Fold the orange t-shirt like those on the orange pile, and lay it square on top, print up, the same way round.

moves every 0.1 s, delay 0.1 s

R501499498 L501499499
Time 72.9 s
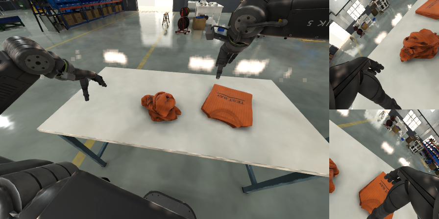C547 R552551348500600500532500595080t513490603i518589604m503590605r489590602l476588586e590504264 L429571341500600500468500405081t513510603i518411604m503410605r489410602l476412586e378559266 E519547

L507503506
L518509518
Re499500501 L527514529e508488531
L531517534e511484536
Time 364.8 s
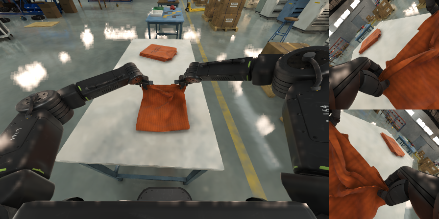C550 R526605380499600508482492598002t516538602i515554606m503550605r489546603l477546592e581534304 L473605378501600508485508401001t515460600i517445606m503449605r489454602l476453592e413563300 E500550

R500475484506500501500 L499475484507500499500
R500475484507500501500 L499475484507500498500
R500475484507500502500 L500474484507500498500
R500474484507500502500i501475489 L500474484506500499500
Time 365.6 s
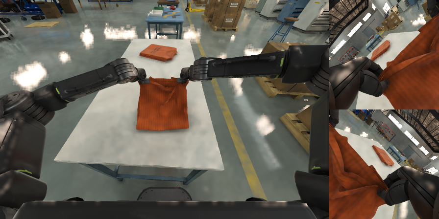C550 R525587370496597525483474595001t518538602i518554606m504550605r489546603l477546592e591527296 L472588368503597525486526404000t515460600i517444606m503449605r489455602l476453592e403558295 E500550

R500477486507500501500 L499476487507500499500
R500485491m501489495 L500485491
Rt500528482l500499500
hold
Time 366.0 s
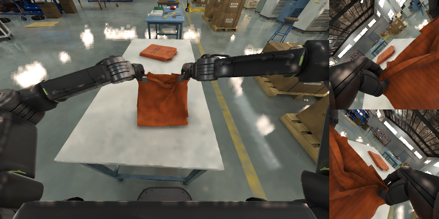C550 R525579366495594533483466593001t518538602i518554606m502550605r489546603l477546592e595523293 L472579364505594533486534407000t515459600i517444606m503449605r489455602l476454592e400555293 E500550

hold
hold
hold
R500499499
R499500500
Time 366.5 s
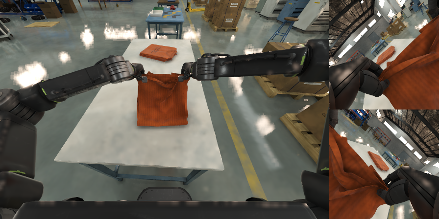C550 R525579366495594533483466593001t518538602i519554606m503550605r489546603l477545592e595523293 L472579364505594533486534407000t515459600i517444606m503449605r489455602l476454592e400555292 E500550

hold
hold
hold
hold
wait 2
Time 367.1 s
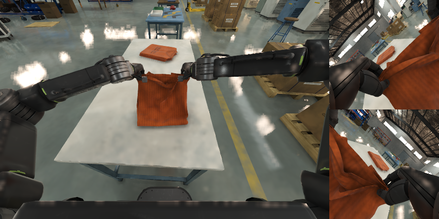C550 R525579366495594533483466593001t518538602i519554606m503550605r489546603l477545592e595523293 L472579364504594533486534407000t515459600i517444606m503449605r489455602l476454592e400555292 E500550

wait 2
R501497499 L500498499
R501493499e499495501 L501494499e501495501
R500487499e499488501 L501487499e501488501
R500481498e499481501 L500480499e501481500
R500475498e499477501 L500474499e500476500
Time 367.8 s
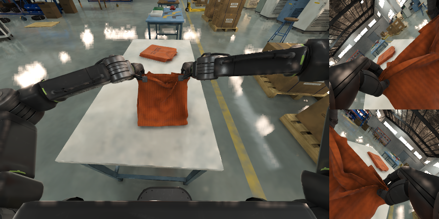C550 R525579366495594533483466593001t518538602i519554606m503550605r489546603l477545592e595524293 L472579364505594533486534407000t515459600i517444606m503449605r489455602l476454592e400556292 E500550

R500469498e500473500 L500469498e500473500
R500466499e499471500 L500467498e501471501
R500469499e499472500 L500469499e501472501
R500472499e499474500 L500472499e501474501
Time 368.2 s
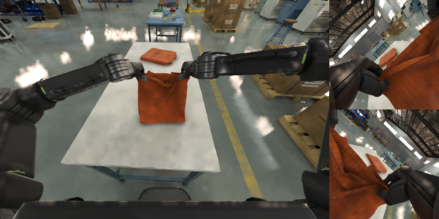C550 R525577366495594533483466593001t518538602i519554606m503550605r489546603l477545592e595524293 L472578364504594533486534407000t515459600i517444606m503449605r489455602l476454592e400556292 E500550

R500475499e499477501 L500475499e501476500
R500475499e499477501 L500475499e501476500
R500476499e500477501 L500475499e500477500
R501475498e499476501 L500475498e501476500
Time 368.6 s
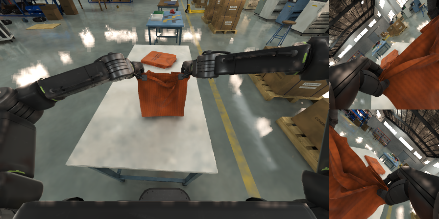C550 R525577366495594533483466593001t518538602i519554606m503550605r489546603l477545592e595523293 L472577364504594533486534407000t515459600i517444606m503449605r489455602l476454592e400555292 E500550

R500474498e499476501 L500474498e501476500
R500475498e499476501 L500475498e501476500
R500475499e499476501 L501474499e501476501
R500476499e499477501 L501476499e501476501
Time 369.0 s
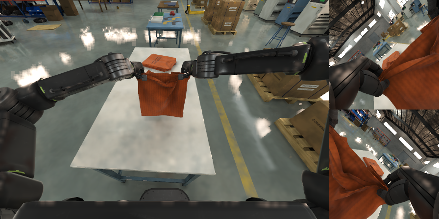C550 R525577366495594533483466593001t518538602i519554606m503550605r489546603l477545592e595523293 L472577364504594533486534407000t515459600i517444606m503449605r489455602l476454592e400556292 E500550

R500476499e499478501 L500477499e501477500
R500476498e499478501 L500477498e500478500
R500476498e499477501 L500476498e500478500
R501477498e499478501 L500477498e501478500
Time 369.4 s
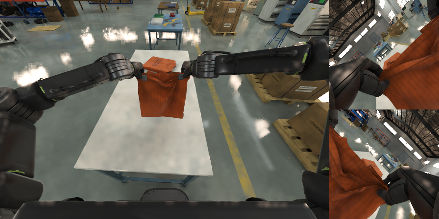C550 R525577366495594533483466593001t518538602i519554606m503550605r489546603l477545592e595523293 L472577364505594533486534407000t515459600i517444606m503449605r489455602l476454592e400555292 E500550

R501481499e499480502 L500481499e501480500
R501488499e499486503 L500487499e500485500
R500494499
hold
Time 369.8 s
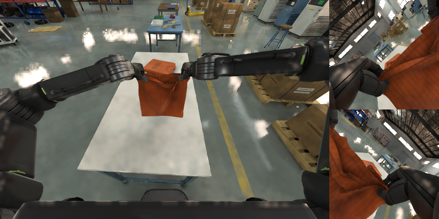C550 R525579366495594533483466593001t518538602i519554606m503550605r489546603l477545592e595524293 L472579364505594533486534407000t515459600i517444606m503449605r489455602l476454592e400556292 E500550

hold
hold
hold
hold
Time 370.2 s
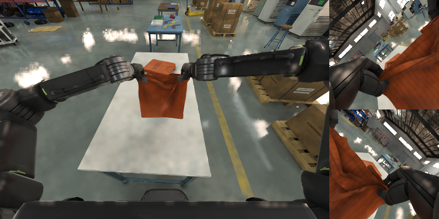C550 R525579366495594533483466593001t518538602i519554606m503550605r489546603l477545592e595523293 L472579364505594533486534407000t515459600i517444606m503449605r489455602l476454592e400555292 E500550

hold
hold
hold
hold
B498497502
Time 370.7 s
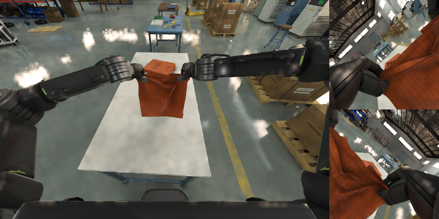C550 R525579366495594533483466593001t518538602i519554606m503550605r489546603l477545592e595523293 L472579364505594533486534407000t515459600i517444606m503449605r489455602l476454592e400555292 E500550

B494491506
B489484511
B483476516
B478468521
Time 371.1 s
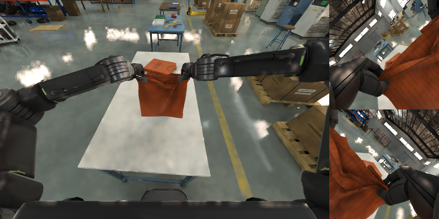C550 R525579366495594533483467593001t518538602i519554606m503550605r489546603l477545592e596523292 L473580364505594533486533407000t515459600i517444606m503449605r489455602l476454592e401555291 E500550

B474461526
B470455530
B467450534
B465446536
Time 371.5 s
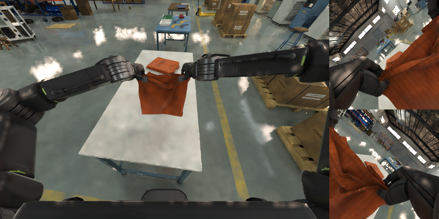C550 R525579366495594533483466593001t519538602i518554606m503550605r489546603l477545592e596523293 L473579364505594533486534407000t515459600i517444606m503449605r489455602l476454592e400555292 E500550

B463443538
B462442539
Rr500498500 B462441539
B462442538
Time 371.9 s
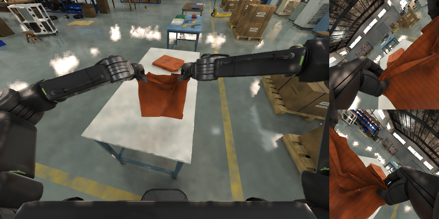C550 R525579366495594533483466593001t519539602i518554606m503550605r489546603l477545592e595523293 L472579364505594533486534407000t515459600i517444606m503449605r489455602l476454592e400555292 E500550

B463444537
B465448535
B468452532
B472457529
